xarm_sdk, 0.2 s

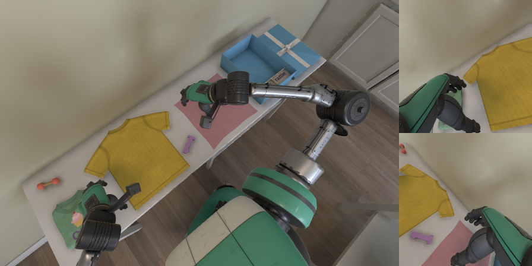R 451 -294 214, 0 0 -100, 100 0 0, 85, tips 15 -3 125, 21 96 126, 4 99 125, -12 98 122, -28 99 105. L 510 82 159, 0 0 -100, -100 7 0, 85, tips 15 3 125, 21 -96 126, 4 -98 125, -12 -97 122, -28 -100 105. Base. Camera 286 -67 759, 19 -28 -94, -82 -57 1
right.set_servo_cartesian([450.7, -293.5, 214.2, -180.0, 0.0, 90.0])
right.set_gripper_position(755)
right.move_thumb(15.1, -2.8, 125.0)
right.move_index(21.0, 96.3, 125.6)
right.move_middle(4.0, 98.5, 125.2)
right.move_ring(-12.4, 97.8, 121.6)
right.move_little(-28.2, 99.3, 104.8)
left.set_servo_cartesian([509.7, 82.2, 158.7, 179.9, 0.1, -93.8])
left.set_gripper_position(754)
left.move_thumb(15.3, 2.8, 125.0)
left.move_index(21.0, -96.4, 125.6)
left.move_middle(4.1, -98.2, 125.2)
left.move_ring(-12.4, -97.4, 121.6)
left.move_little(-28.0, -100.1, 104.6)
base.move(0.0, 0.0, 0.0)

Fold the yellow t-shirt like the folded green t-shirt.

right.set_gripper_position(705)
right.move_thumb(15.2, -1.4, 124.1)
right.move_index(21.0, 92.9, 125.6)
right.move_middle(4.0, 93.5, 125.2)
right.move_ring(-12.4, 93.8, 121.7)
right.move_little(-27.2, 94.3, 106.8)
left.set_servo_cartesian([507.4, 83.2, 143.3, 180.1, -0.4, -95.8])
left.set_gripper_position(704)
left.move_thumb(15.4, 1.3, 124.2)
left.move_index(21.0, -92.9, 125.6)
left.move_middle(4.1, -93.2, 125.2)
left.move_ring(-12.4, -93.4, 121.6)
left.move_little(-28.0, -98.1, 105.6)
